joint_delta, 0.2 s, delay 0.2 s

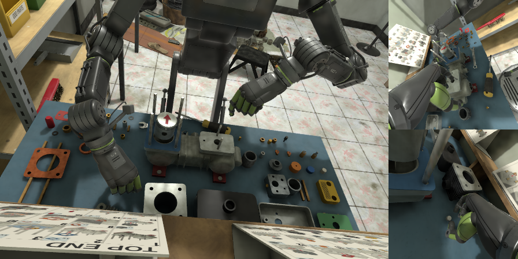R joints 30 26 -21 70 58 -66 -46, 552 -234 21, 0 0 -100, 65 76 0, 14, tips 17 26 106, 18 67 108, 6 43 74, -10 40 66, -21 39 60. L joints 40 40 -46 124 67 -77 -8, 371 73 182, 0 0 -100, -31 95 0, 39, tips 15 -10 124, 15 -84 125, 7 -43 74, -10 -40 66, -21 -39 60. Torso joints 458. Base. Camera 892 -154 662, -66 13 -74, -1 98 18

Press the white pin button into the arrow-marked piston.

R498490498468503521475501t500500501i500500500m500500500r500500500l500500500 Lt500501501i500500500m500500499r500500499l500500500 B500500500
